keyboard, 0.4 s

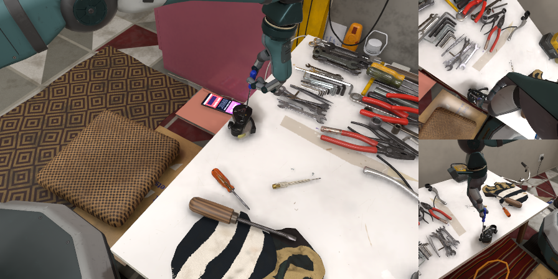R 97 544 640, -56 76 34, 53 64 -56, 0, tips 28 42 123, 18 60 107, 4 48 120. Camera 1086, 0 76 64, 100 0 0

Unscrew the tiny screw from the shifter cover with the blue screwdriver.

> d3 f1 s3 i2 q12 l1
